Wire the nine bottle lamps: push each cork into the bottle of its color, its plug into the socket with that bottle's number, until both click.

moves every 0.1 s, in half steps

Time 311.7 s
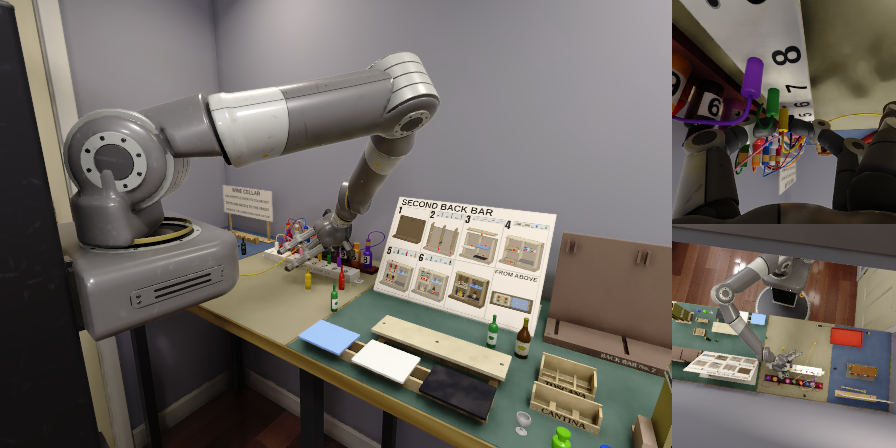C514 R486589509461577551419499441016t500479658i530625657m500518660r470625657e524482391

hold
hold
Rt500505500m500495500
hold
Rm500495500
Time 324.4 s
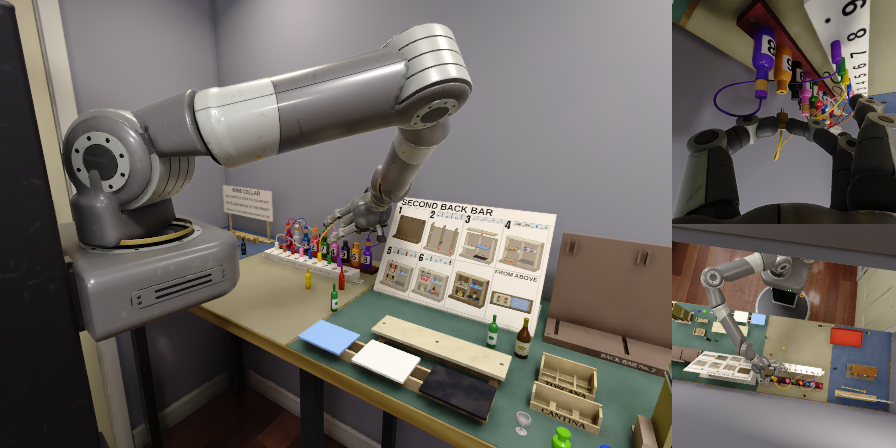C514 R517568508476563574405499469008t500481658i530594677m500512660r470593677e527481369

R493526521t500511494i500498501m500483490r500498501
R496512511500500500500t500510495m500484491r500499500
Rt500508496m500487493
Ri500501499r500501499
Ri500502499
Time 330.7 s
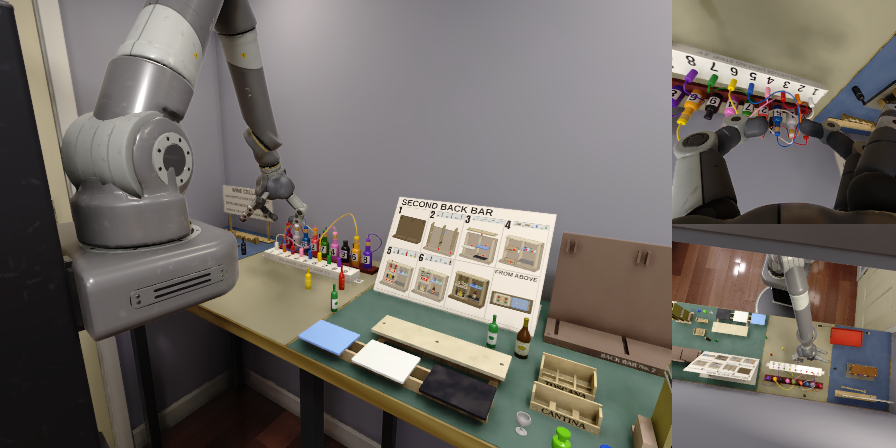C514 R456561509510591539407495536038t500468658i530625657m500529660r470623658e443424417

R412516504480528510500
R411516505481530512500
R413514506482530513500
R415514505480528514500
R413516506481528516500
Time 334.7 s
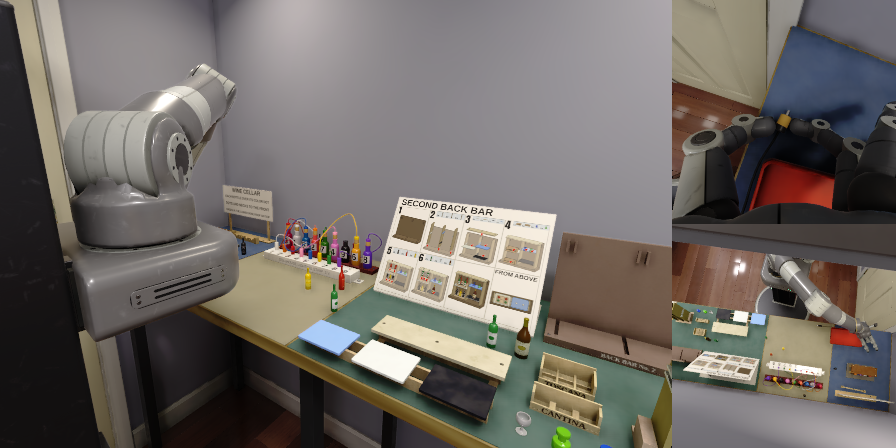C514 R331599515443576531534488593017t500477657i530625657m500517660r470623658e427474457

Rt500499500m500495500
Rm500495500
Rt500502499m500496498r500501499
Rt500508497i500497503m500488493r500498501
Rt500514494i500493506m500481487r500494505
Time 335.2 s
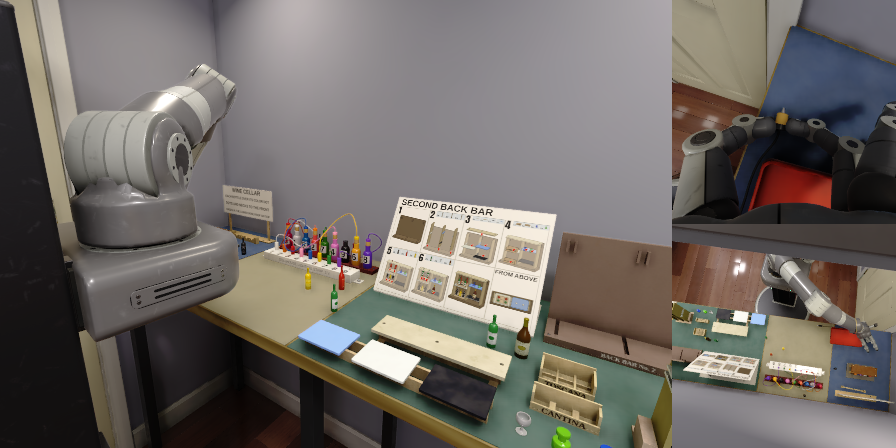C514 R331599516443577531534488593009t500479657i530625657m500511659r470622659e427474457

Rt500515493i500491508m500479486r500492507
Rt500516492i500492507m500477485r500491507
Rt500516492i500492506r500491507
R498500496i500492506m500476484r500490507
R498482496t500516491i500494504r500491506
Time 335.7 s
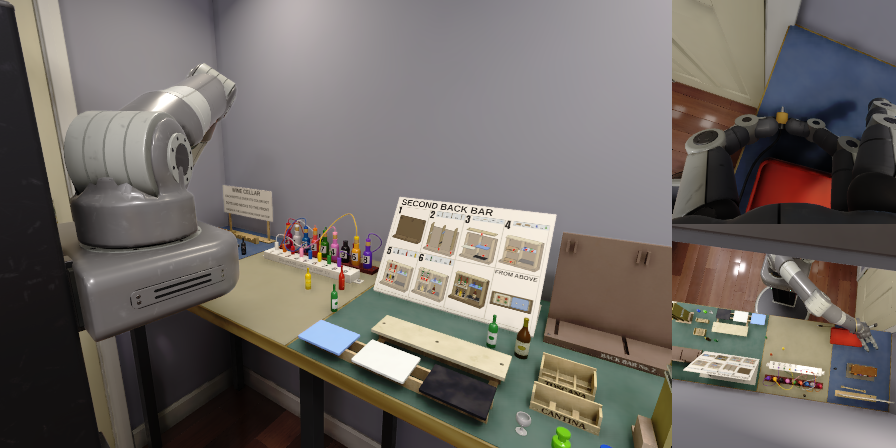C514 R331599516444576532535487593008t500481658i530612667m500512660r470617664e427474456

R502462495i500494504r500491506
R511442495497494499500i500497502m500475483r500492505
R521428494497488495500t500512493i500496503m500480487r500492505
R531418487496478491500t500509495i500496502m500484490r500492505
R540410482495472489500t500511494i500498501m500482488r500494504
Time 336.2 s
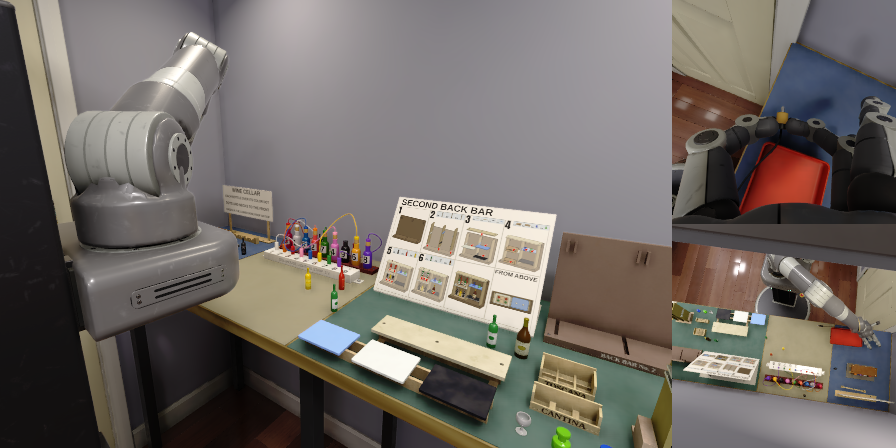C514 R335583514444579525525488596008t500481658i530605672m500512661r470603673e425458449

R548406480494470487500t500512493m500479486
R553406480493468486500t500514492i500498501m500477484r500499500e486428446
R555410479494466483500t500515491m500475483r500502499
R561416478496464484500
R576428482496464484500i500498501r500500499
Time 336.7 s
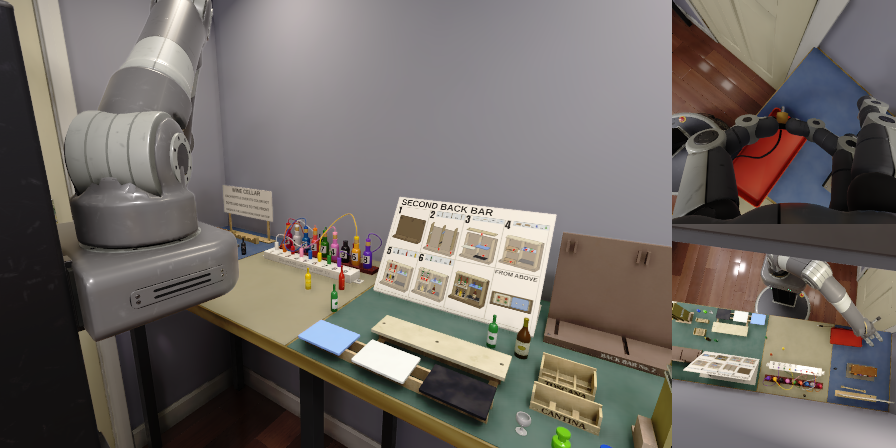C514 R350558507450586506494490599008t500481658i530602673m500512661r470602674e425439435

R590442484498464483500i500498501r500501499
R597456483498464483500
R601464483499466485500i500498501m500475482r500497501
R604466484501466484500
R603466482503466483500
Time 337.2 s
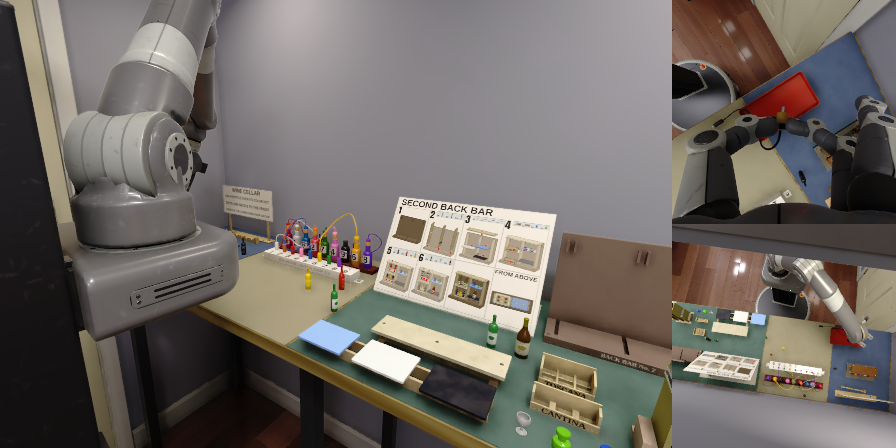C514 R374547503462592493465492593008t500481658i530600674m500512661r470600674e432432428

R601466483504466485500i500499500r500496502
R601468483504466485500
R603470482505466484500i500498500r500497501
R603474482507466483500i500497501
R602482480509468482500i500496502
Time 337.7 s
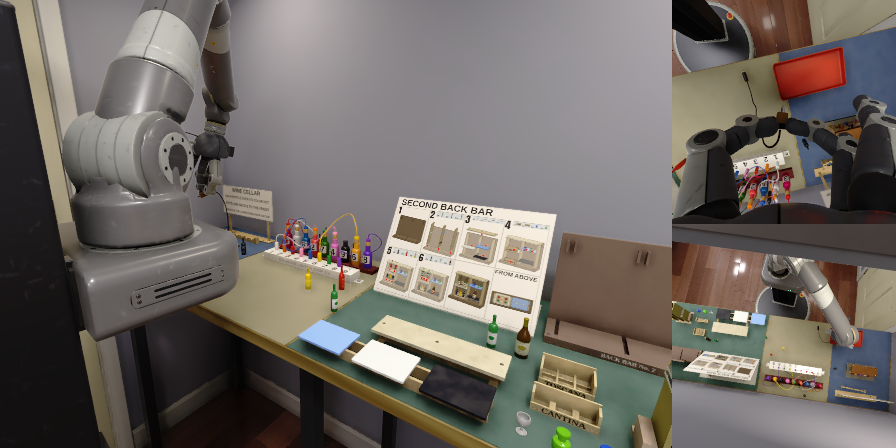C514 R405537498480597489434495575008t500481658i530597675m500512661r470594676e439425419

R599492479511468481500
R597502480515470481500
R595508479518472482500
R594510477521472483500
R594510477521472483500
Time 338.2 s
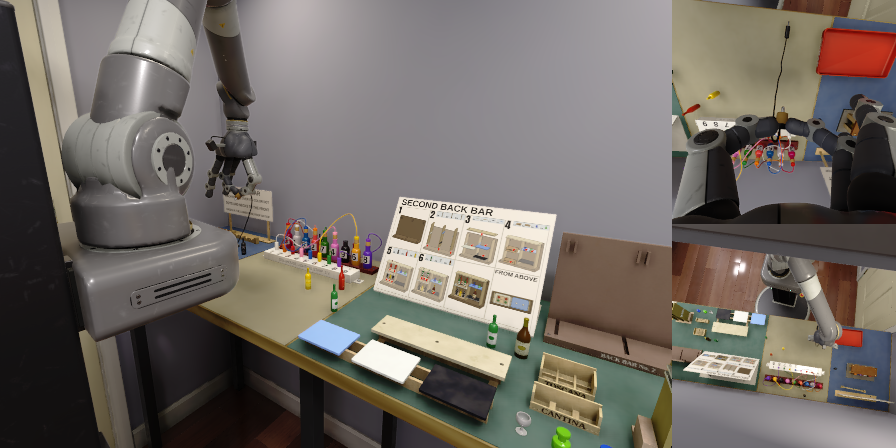C514 R432538492498600502415497553008t500481658i530595677m500512661r470594676e442418407

R591510477521472485500
R589508477522472487500
R590508479522474487500
R590510479523474488500
R589510477524472490500t500514492i500499500m500477484
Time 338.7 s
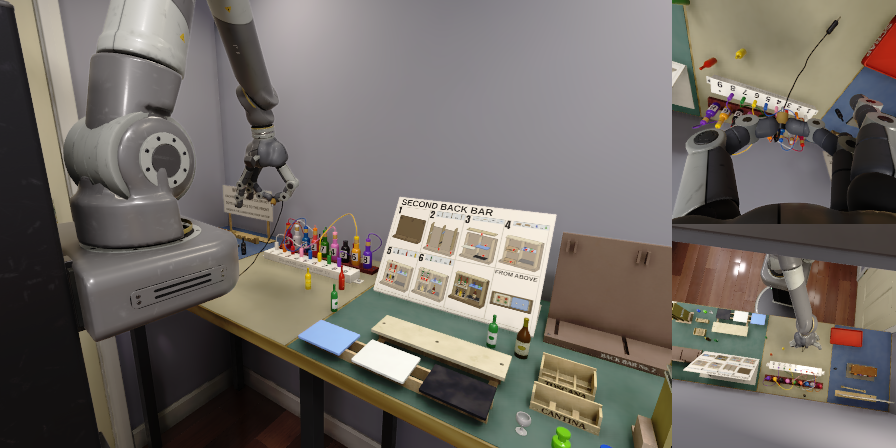C514 R458541487507597524404500528008t500481658i530595677m500512661r470594676e444413393

R587510477523474493500t500512493m500479486r500499501
R572508482520480495500t500513493m500478485
R555506488513484495500t500514492m500476483
R545504491512486496500t500515491i500501500m500475482e518500487
R543506492513486498500t500513492m500477484e525502487
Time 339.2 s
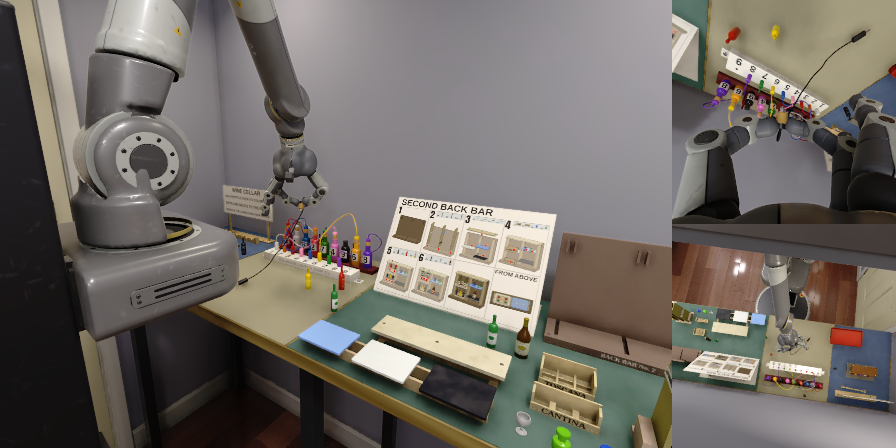C514 R476543483505591541400501509008t500481658i530594677m500512661r470594677e450412386

R544508494513486498500t500510495i500498501m500482489r500498500
R541510497513486498500t500508496m500486491
R536510500513486498500t500507497i500498500m500487492r500499500
R538510503513486500500t500508496i500501499m500486491r500502499
R543516514516482501500t500507496m500488492
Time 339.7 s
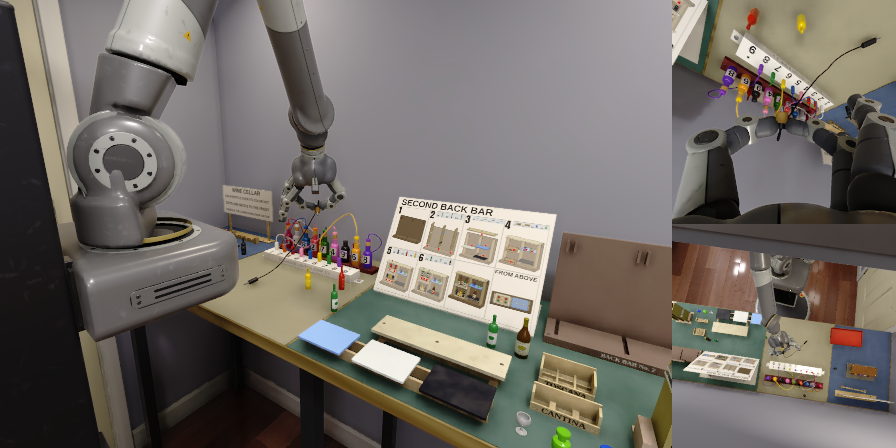C514 R487545482500586551400502496008t500481658i530592677m500512661r470592677e465415382

R547524528520478499500t500509495m500485490
R546526537521478501500t500508495m500486491
R539528543520480504500t500509495i500501500m500484490r500501500
R537530546519480502500t500511493m500481487
R535532547519480502500t500513492m500479485r500501500
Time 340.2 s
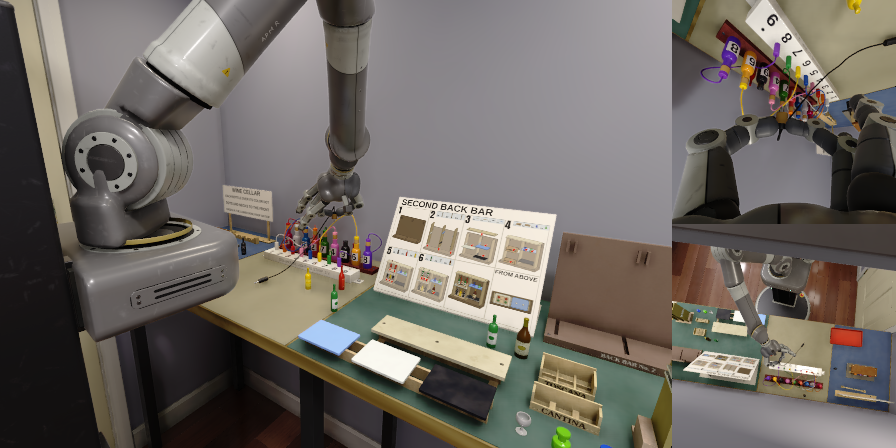C514 R498552493487576564403504476008t500481658i530594676m500512661r470594676e498434376

R532530546520480504500t500515491m500477483
R534530546518480504500m500475482
R531532545516482505500
R527534545516484505500
R522534545516484505500
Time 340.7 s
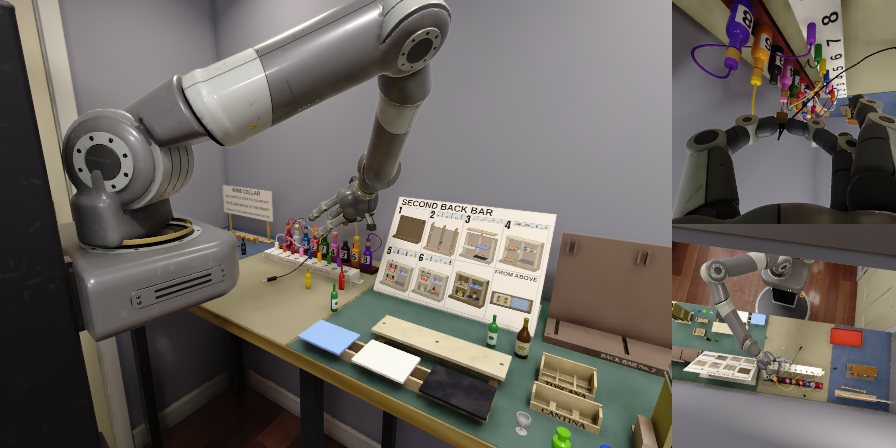C514 R506560505473565571408505461008t500481658i530594676m500512661r470595676e521465372

R513540543511488504500t500514492m500477484r500499500
R503544541508492503500t500516490m500475482
R492536538e516574519
R490528525t500516491m500476484e508548516
R493514513t500517490m500474482
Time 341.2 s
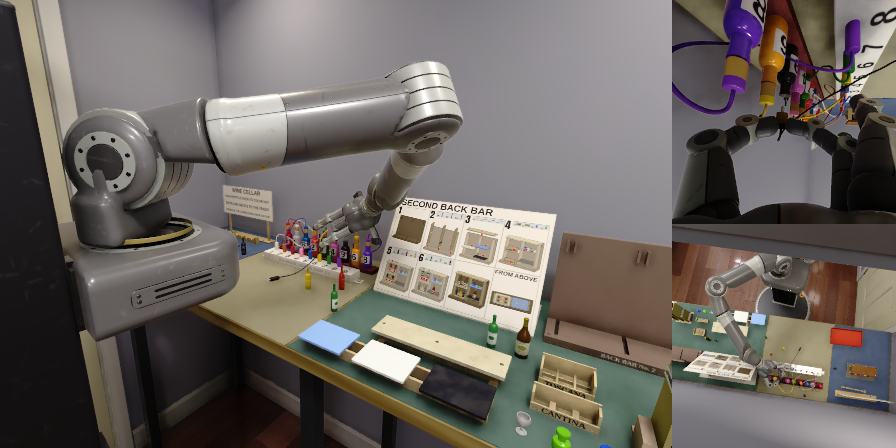C514 R508570516465558573412506453008t500481658i530594676m500512661r470594676e528489376

Rt500514492i500499501m500478486r500499501
R500500500500500500500t500511494i500496502m500483490r500497502
Rt500509495i500497501m500486492r500498501
Ri500499500r500499500
Ri500502499r500501499
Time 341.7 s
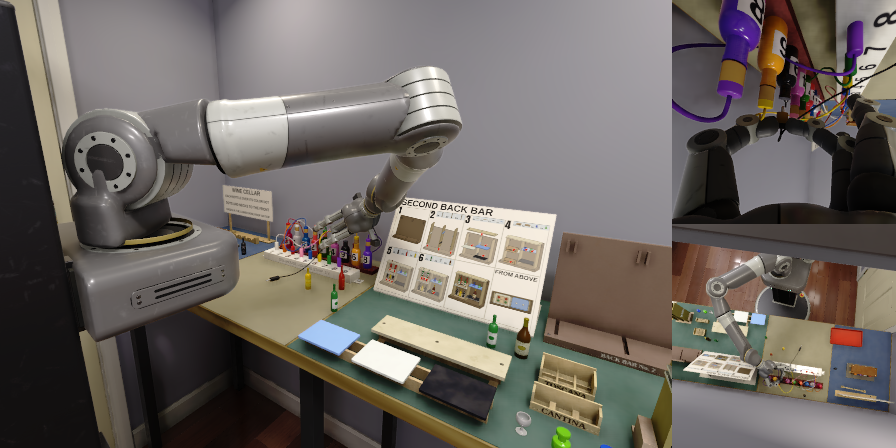C514 R507571517465558573412506453007t500481658i530591678m500512661r470592678e528489377

R498502501
R498506501496500502500
R500512500493500504500r500502499
R500512500e502512504
R500508500e504518494
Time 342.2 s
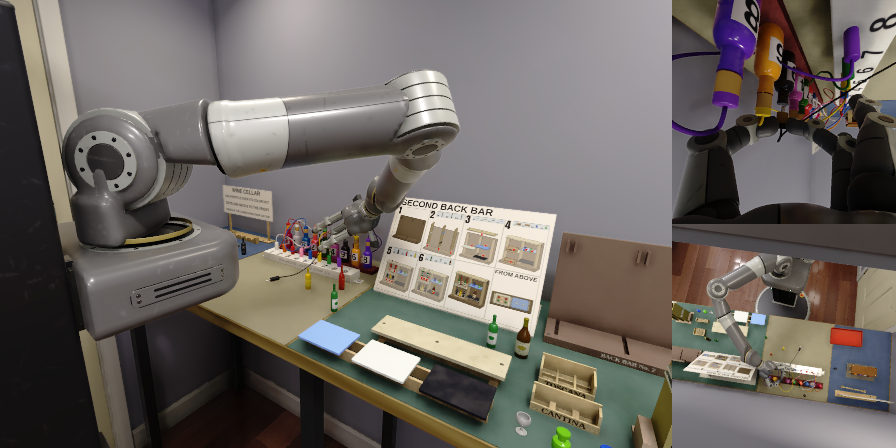C514 R507574517464560571412503453008t500481658i530593677m500512661r470594676e528490378

R500506500e503516496
R500506500e502512499
R500506500e502510495
R500506500e503516496
Rt500510494i500501499m500483490e502512499
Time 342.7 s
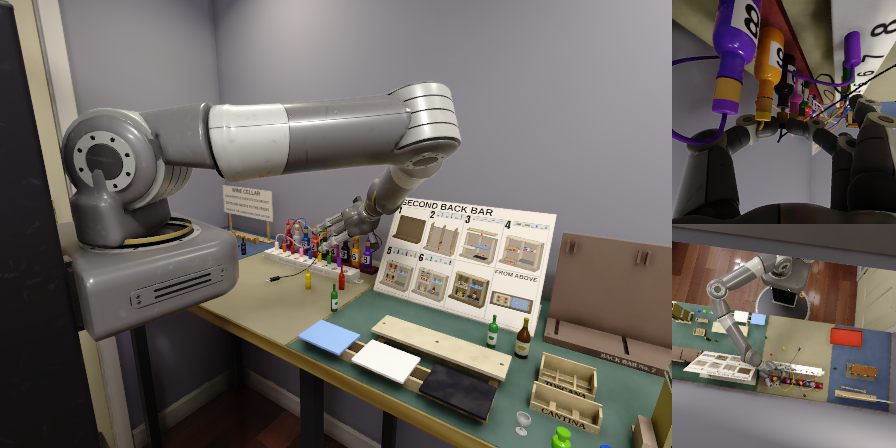C514 R507575517464560572412503453008t500481658i530593677m500512661r470594676e529494377

Rt500512494m500481489
Rt500513493m500479487
Rt500515492m500476485
R499504498t500517490m500473482
R499508498m500473481
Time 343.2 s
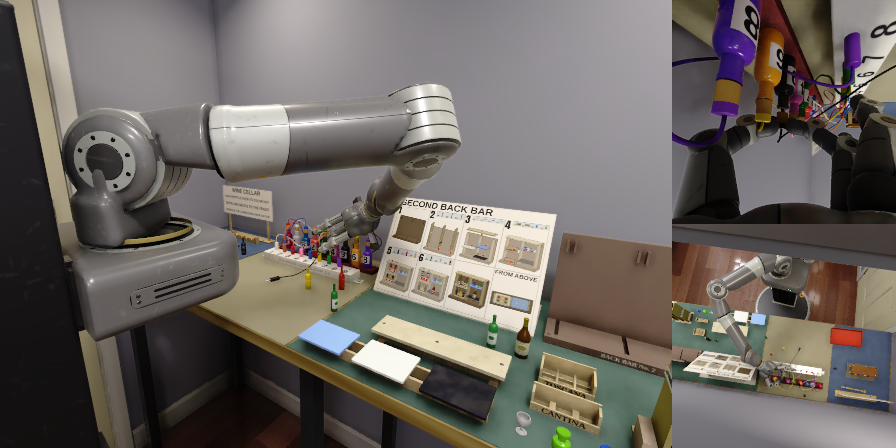C514 R507575517464560572412503453007t500481659i530594676m500512662r470594676e529494377

R500512500
R500516500499500503500e502520499
R500516500e503526496
R500512500e502518499
hold
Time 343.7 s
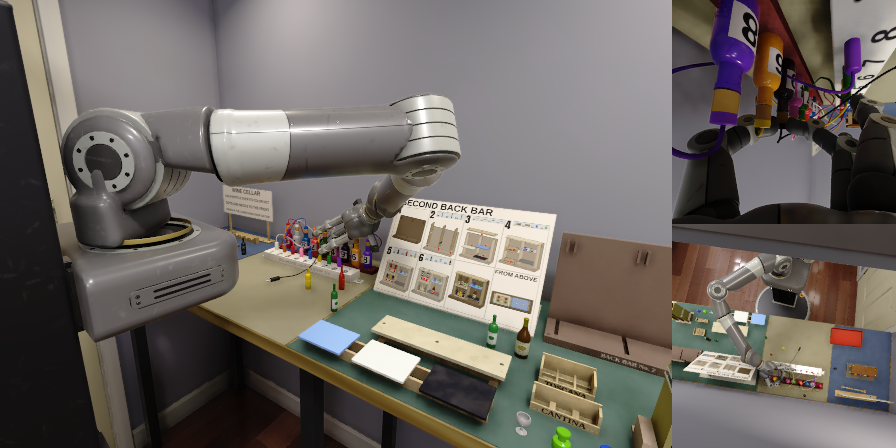C514 R507576517463559572412502453007t500481659i530594676m500512661r470594676e529498376

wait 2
R500510500t500516491i500503499m500476483r500503499
Rt500508495i500513493m500488491r500515493e501510497
Rt500498498i500525485m500504497r500521488e501514497
R500508500t500495500m500509499r500521487e501512497
R499506498t500494500i500515490m500511499r500516489e501508497
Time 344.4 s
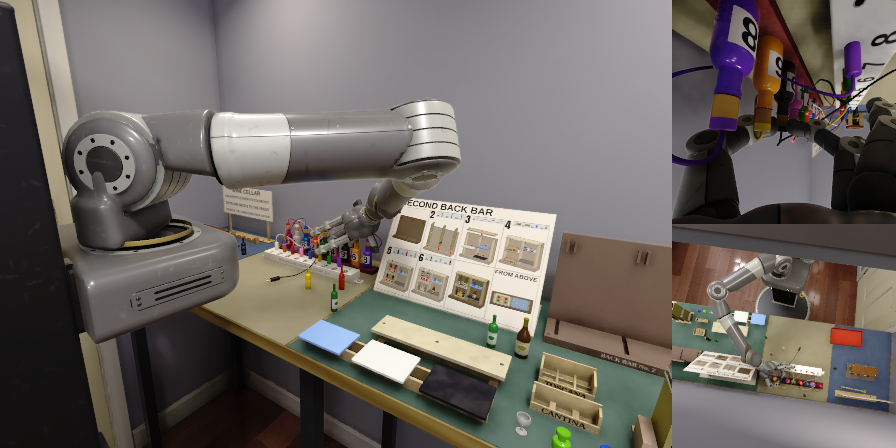C514 R507577517463560571412502453011t500480657i530615665m500514659r470613666e529500376

Rt500494501i500510492m500508501r500512490e501506497
Rt500497500m500503500r500507494
Rt500499500
Rt500501500
hold
R500496500t500498500m500503500
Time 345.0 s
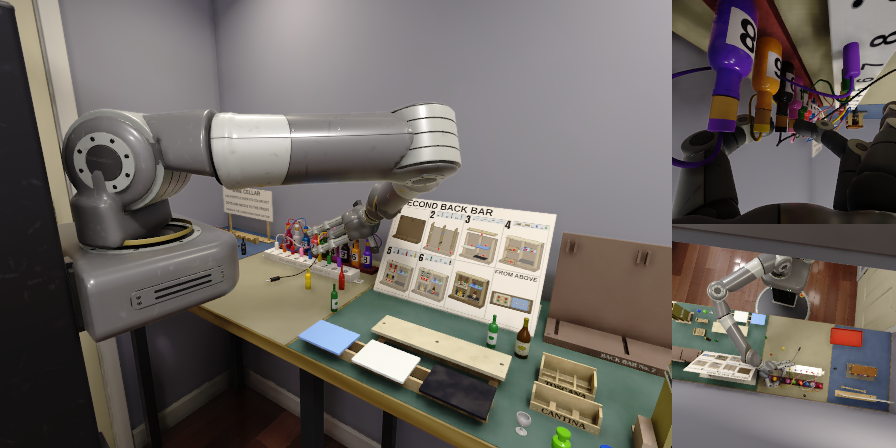C514 R507577517463560571412502453022t500476658i530624657m500522660r470625657e529500375

R500480500
R500460500
R498440496
R493430490499500498500
R481428476496502497500
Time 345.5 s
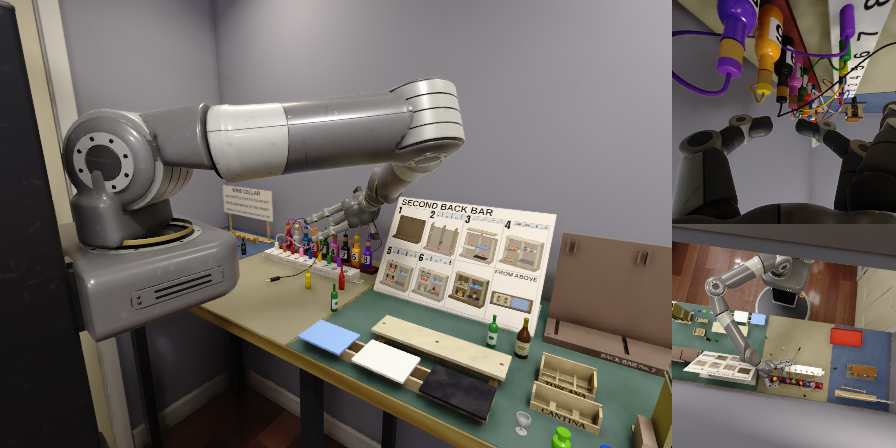C514 R507565516464560571412503453027t500474658i530624657m500525660r470625657e529491373

R467436465492506497500
R464464469484510495500e472398498
R466492477479514493500e460390527
R468508485474516493500e444382553
R468514485471518492500
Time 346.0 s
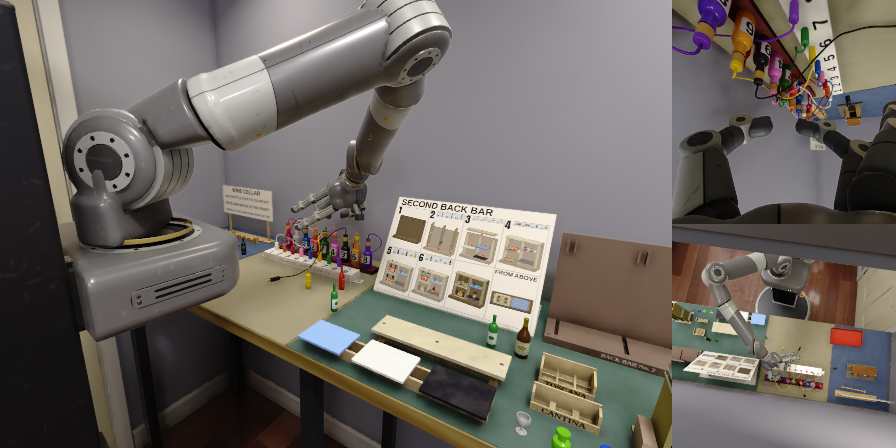C514 R498558508475573564407500463028t500474658i530624657m500525660r470625657e519461377

R470516484470520493500
R470516486468520494500
R471516488469518496500
R470516486469518496500
R470514486467520497500
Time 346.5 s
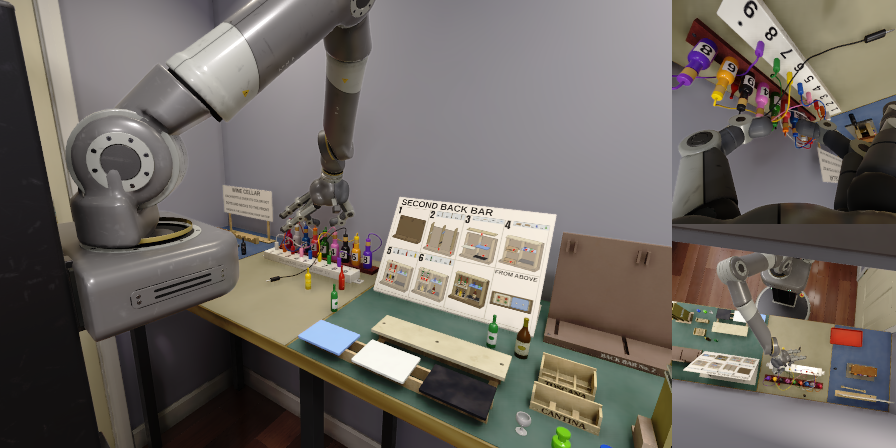C514 R490563504489589544402497481028t500474658i530624657m500525660r470625657e498440396

R470514486468520498500
R470516486468518498500
R470518486467518501500
R469516487468518503500
R469518487468518503500
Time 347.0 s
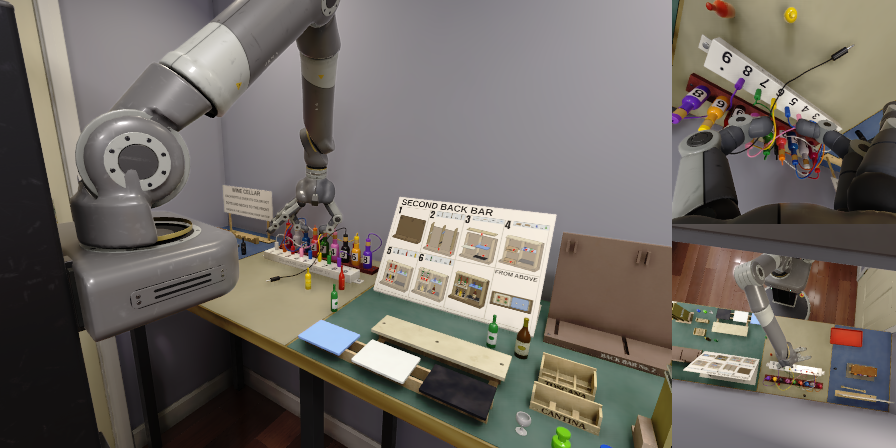C514 R482567499494598517400494501028t500474658i530624657m500525660r470625657e486438410

R470518486466518504500
R470518484467516505500
R469518487469516509500
R469518487469518509500
R470518486469518509500
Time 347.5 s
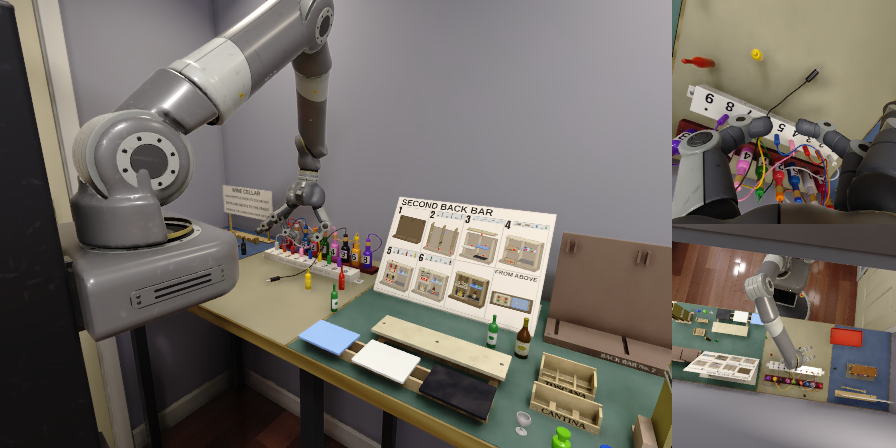C514 R473572494488599488403491521028t500474658i530624657m500525660r470625657e482445423

R470518484470518511500
R470518484471516513500
R470518486471516514500
R469518487471516514500
R470520484472516516500
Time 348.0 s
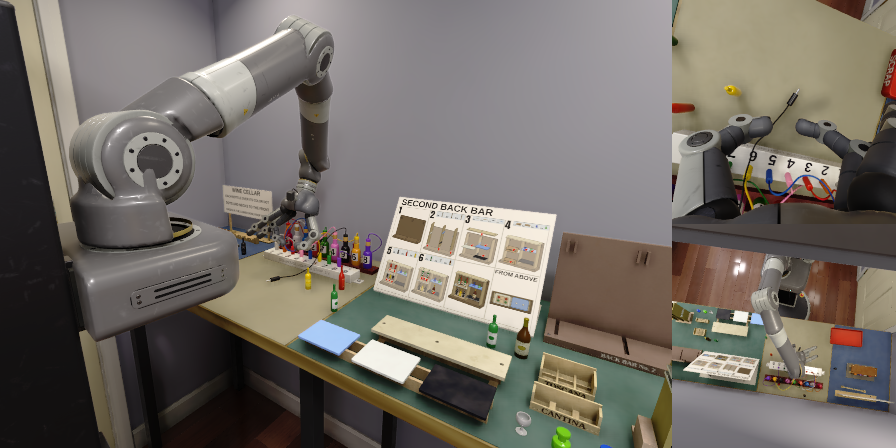C514 R464577490473589464409488539028t500474658i530624657m500525660r470625657e483458434

R470520484473518518500
R470522484473518518500
R470536486475514517500
R473556487478514518500
R482560491486510512500
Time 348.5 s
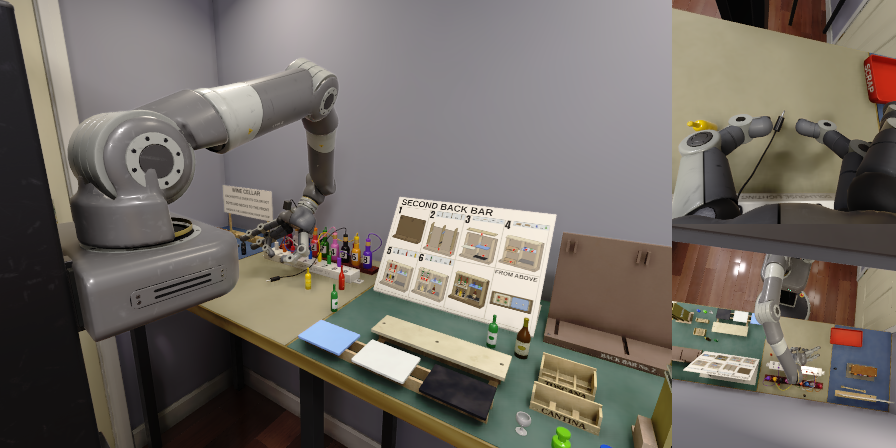C514 R455586485452572450418485556028t500474658i530624657m500525660r470625657e485476441

R496550496496504504500
R499530498
hold
hold
R500498500500500500500
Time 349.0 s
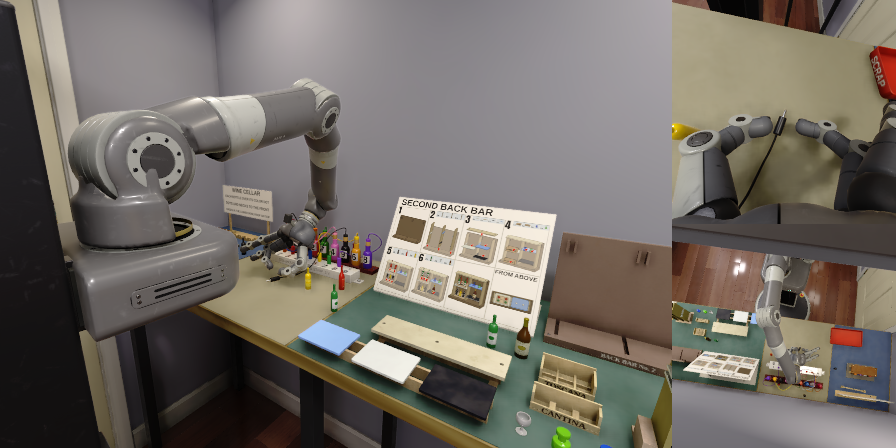C514 R454593485450570449420485558028t500474658i530624657m500525660r470625657e486483443

hold
Rt500503500m500499500
R501508502t500506500m500495500
R500518500500502500500
R498524501m500495500
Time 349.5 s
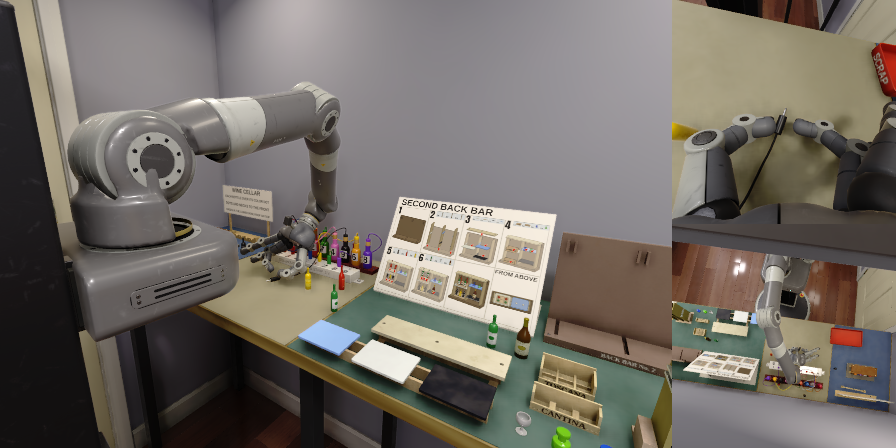C514 R454596485450570449420485558019t500478658i530624657m500521660r470625657e486484443

R498522501t500503500m500495500
R500514500m500495500
Rt500503500m500495500
R500502500t500498500m500495500
Rt500497500m500495500
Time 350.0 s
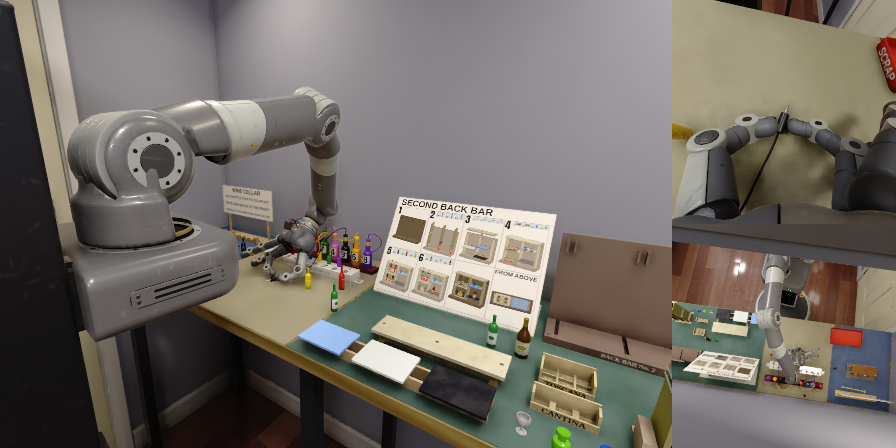C514 R454598485450570449420485559010t500480658i530624657m500514660r470625657e486487444

Rm500495500
Rm500495500
Rm500495500
Rt500504499i500499501m500497498r500499501
Rt500507498i500494505m500493496r500493506
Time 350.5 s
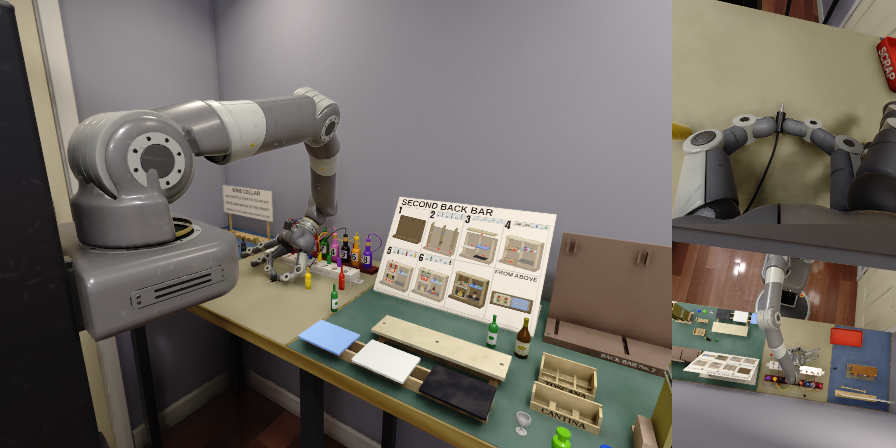C514 R454598485450570449420485559006t500479657i530624657m500508659r470624657e486487444

Rt500508497i500493506m500493495
Rt500507497i500492506m500492495r500493506
Rt500507497i500492506m500491495r500492506
R499498498i500492506r500492506
R499486498t500508497i500492505m500489494r500492506
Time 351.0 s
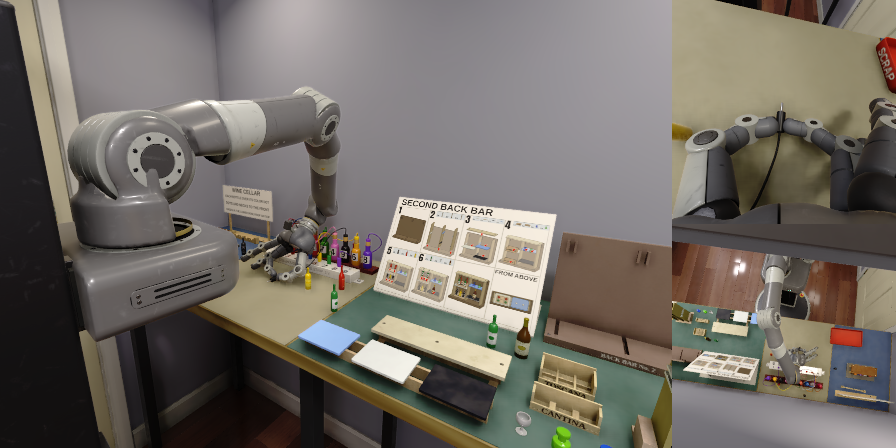C514 R454598485449570449420485559005t500481658i530612666m500509660r470614665e486487444

R502468499502500499500t500509496i500492505m500487492r500492505
R503450501506498495500i500492505m500486491r500492505
R504436500511496490500t500506497i500492505m500490494r500492505
R507430501515494486500i500492505r500492505
R512432501521492480500i500491504
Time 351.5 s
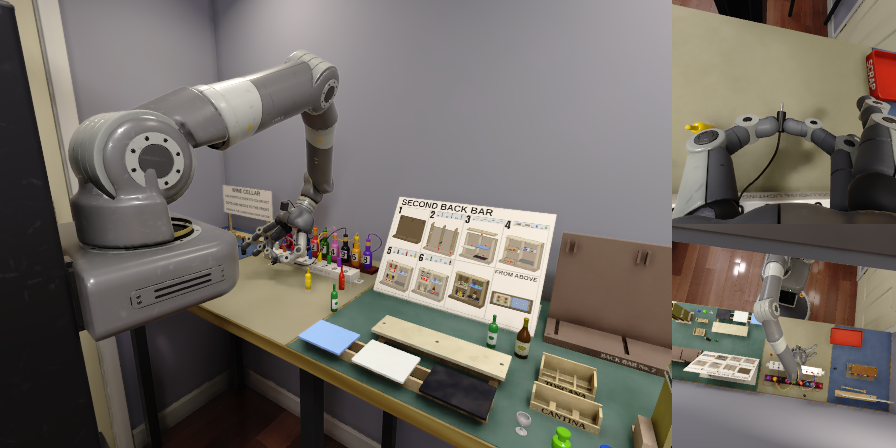C514 R456583485458579456417486554005t500481658i530601674m500509660r470602673e485470439

R514436502525492478500i500494503
R514438502528490479500i500496502r500499500
R516444501528490479500
R520450499528490479500
R529458499529490481500i500499500r500497501
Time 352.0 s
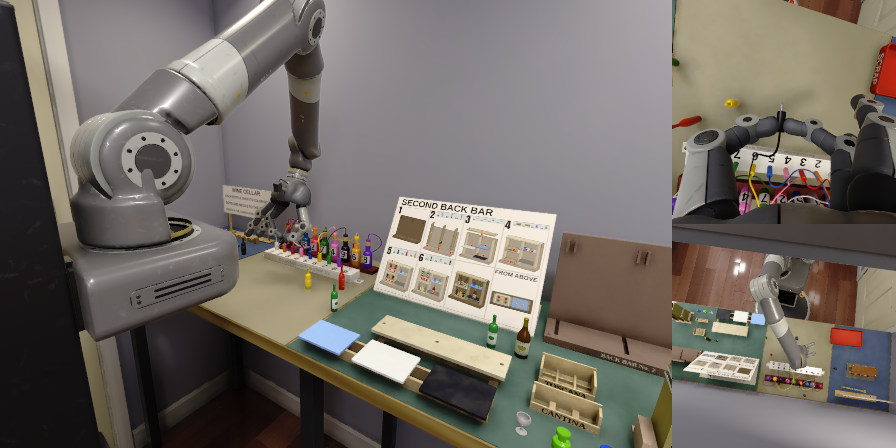C514 R461568486479595477410491543005t500481658i530595676m500509660r470600674e479444425

R538468499528490484500
R547480496528490484500r500496502
R555490497529488483500
R556494496530488485500r500497501
R558496495530488485500t500508496m500488493
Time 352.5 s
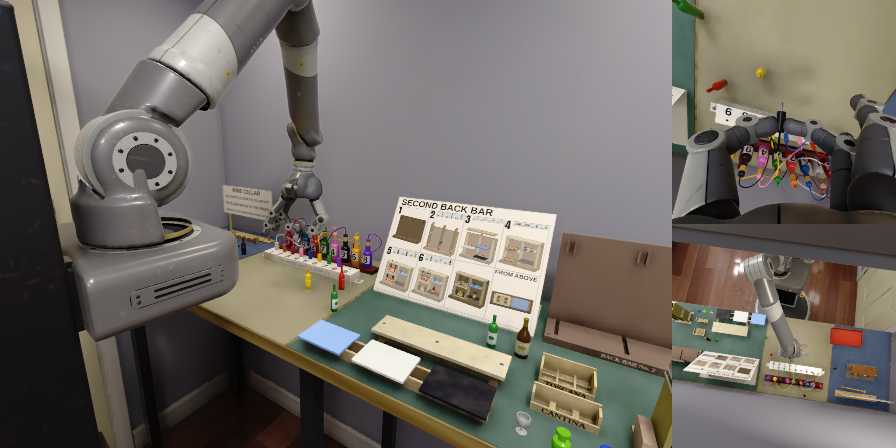C514 R476564486495600503405494531005t500481658i530595676m500509660r470595676e476431410

R561498496531488487500m500487492
R559498497531488487500m500488493
R558498495531488487500t500509495m500486491
R558500495532488488500t500510494m500484490
R555506499533488490500t500512493m500482488
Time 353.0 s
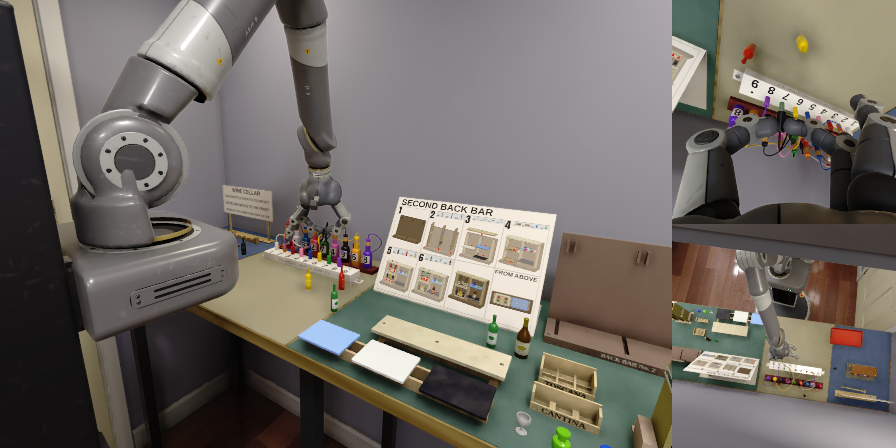C514 R492564486505594533402498519005t500481658i530595676m500509660r470594676e478426398

R555512503533488490500t500513492m500480486
R551518508533488490500
R546526511534486492500
R542538512534486492500
R538546514532488493500
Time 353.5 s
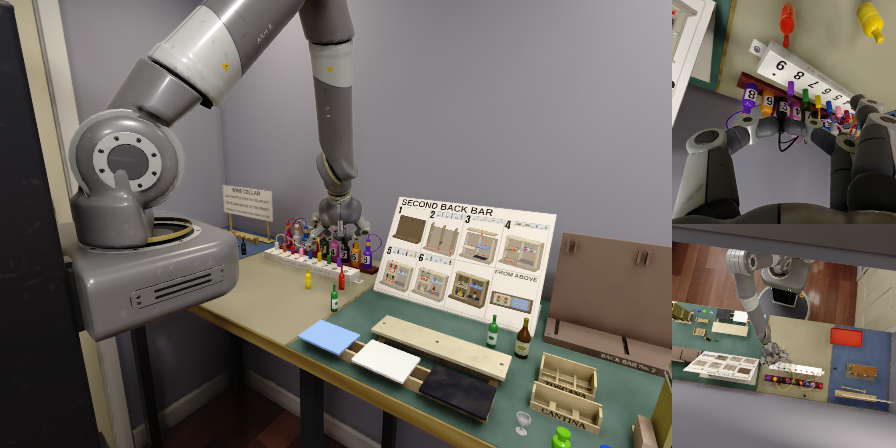C514 R505571489506579561400503506005t500481658i530595676m500509660r470594676e488431395

R529554512527490495500
R520558508519492497500
R513554504510496497500
R504544503t500511494i500499500m500483489
R498528501t500510495i500499501m500485491
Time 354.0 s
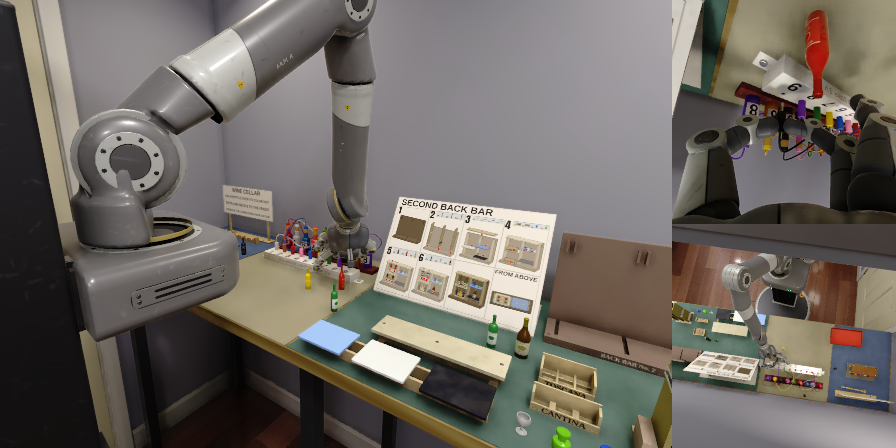C514 R509583491504571570400504501005t500481658i530594676m500509660r470594676e499444401

Rt500508495m500487492r500499500
Rt500506496m500490494
hold
Rr500501500
Ri500500499
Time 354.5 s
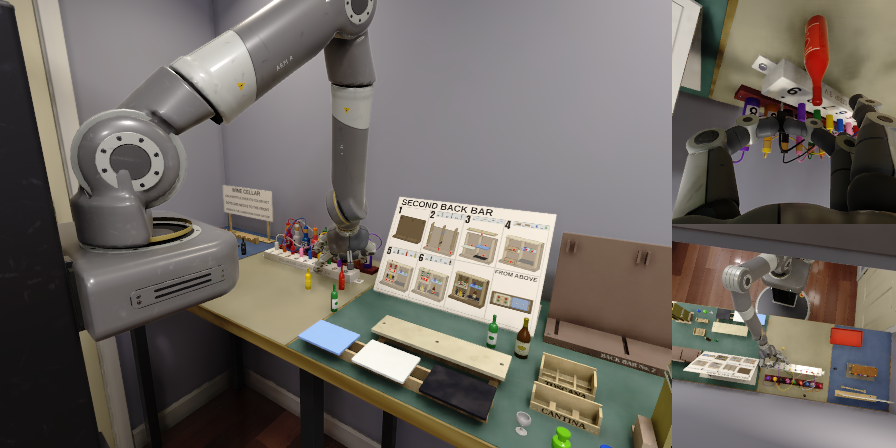C514 R509584491504572570400504502005t500481658i530594677m500509660r470594676e499445402

R500502500501500502500
R500506500504500503500
R500510500505500502500
R500510500
R500508500
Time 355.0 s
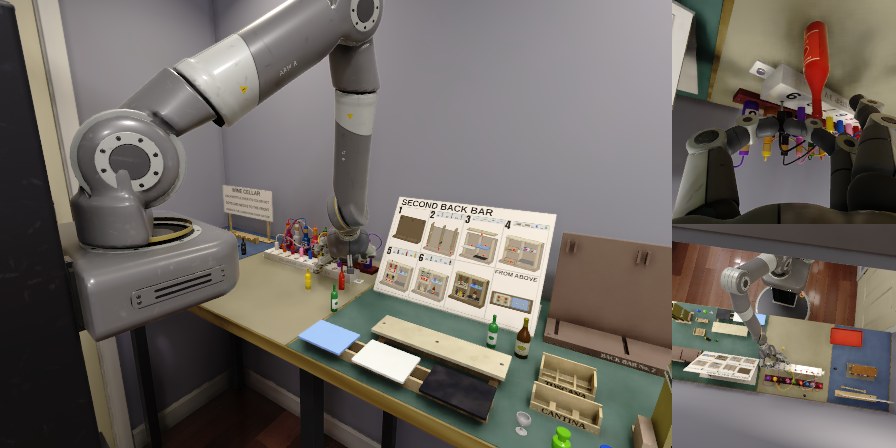C514 R509586491503570571400503502005t500481658i530594676m500509660r470594676e502447402

R500508500
R500510500
R500510500
R500512500t500507496i500501500m500489493
Rt500508496m500487492r500501500
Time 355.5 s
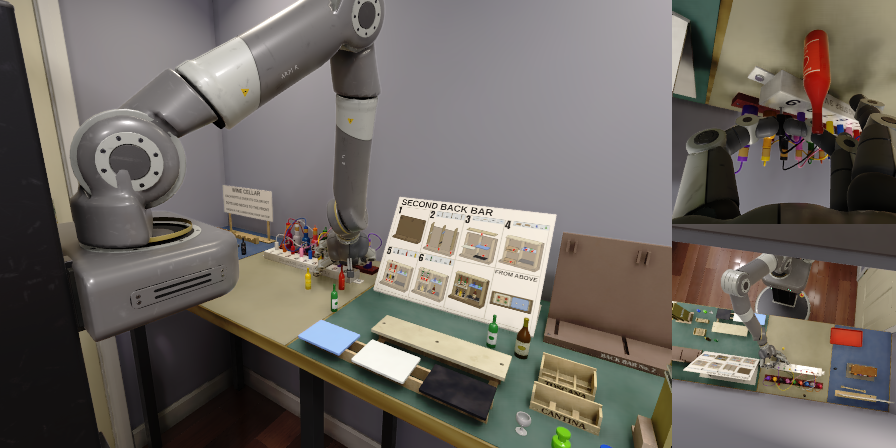C514 R509589491503570572400503502005t500481658i530594676m500509660r470594676e503449403

Rt500510495m500485491
Rt500509496i500499501m500486492r500499500
Rt500510495m500485491r500499500
R502502499503500501500t500513493i500500501m500480487
R501502497509500500500t500515491m500477484
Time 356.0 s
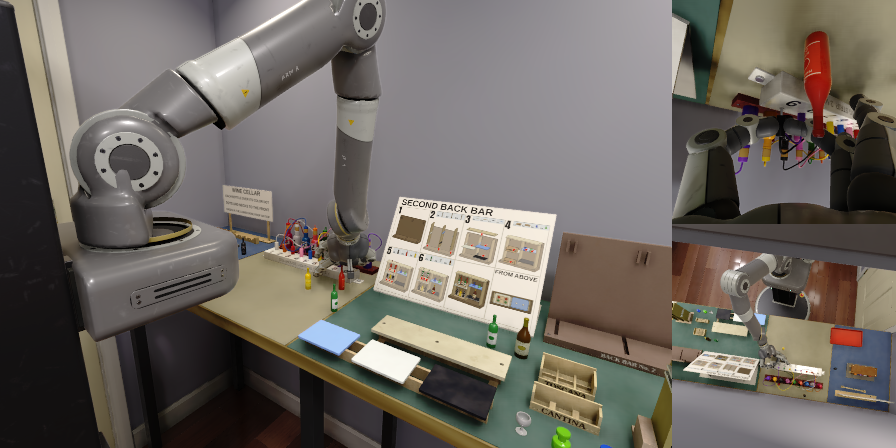C514 R509589491503568573400503502005t500481658i530595677m500509661r470594676e503450403

R502502495513500500500m500476483r500501500
R502504495t500517490i500501499m500475483
R499506498
R500508500
R500508500i500499500
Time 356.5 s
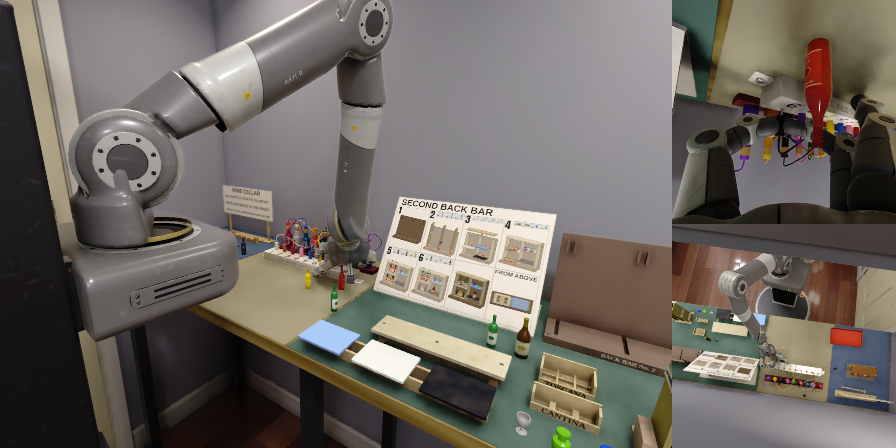C514 R509589491503565576400503502004t500481659i530596676m500509660r470595676e506453402

hold
hold
hold
R500500500
hold
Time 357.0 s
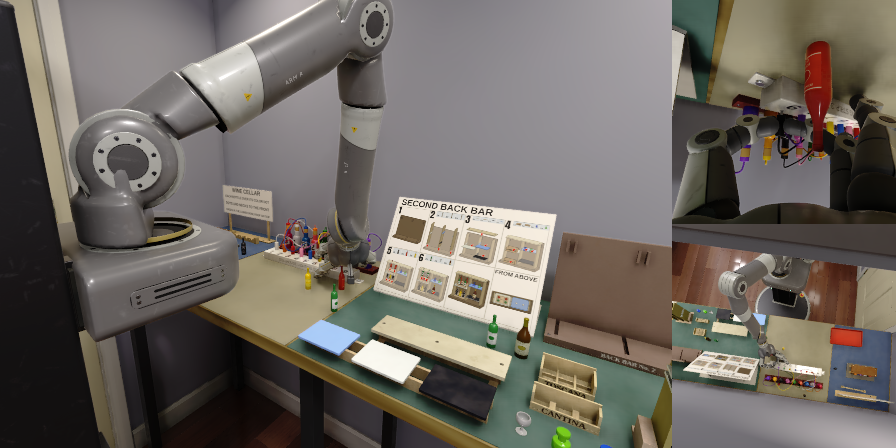C514 R509590491503565576400503502004t500481659i530594676m500509661r470595676e506453402

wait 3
Rt500509495m500487493
Rt500500499m500499500
Rt500498500m500501500
Rt500497500m500503500
Rt500495500m500505500
